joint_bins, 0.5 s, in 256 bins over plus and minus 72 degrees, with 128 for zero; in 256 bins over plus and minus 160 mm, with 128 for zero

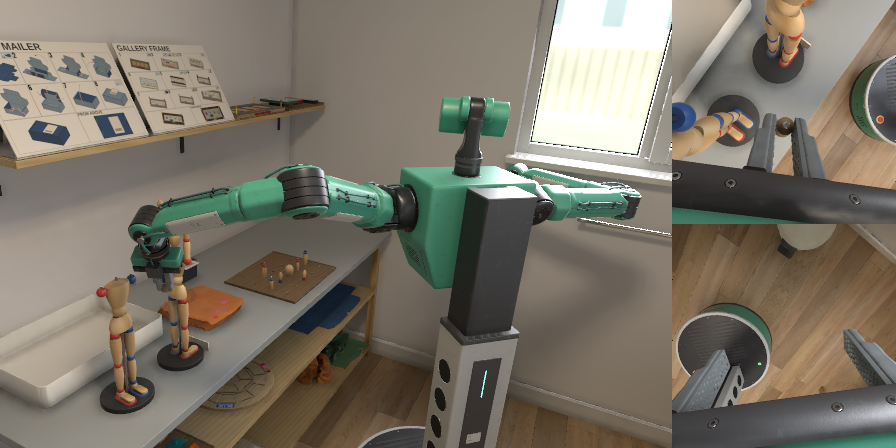R joints 23 86 -22 123 -92 94 -146, 419 -457 280, 0 0 -100, 0 -100 0, 110. L joints 62 138 -94 84 139 -67 -85, 59 819 318, 37 -12 -92, -29 -96 0, 16. Torso joints 702. Base. Camera -1159 783 927, 89 -30 -34, -30 -95 6

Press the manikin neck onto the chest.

128 128 128 128 128 128 128 255 144 108 142 75 128 91 119 1 127 128 128 128
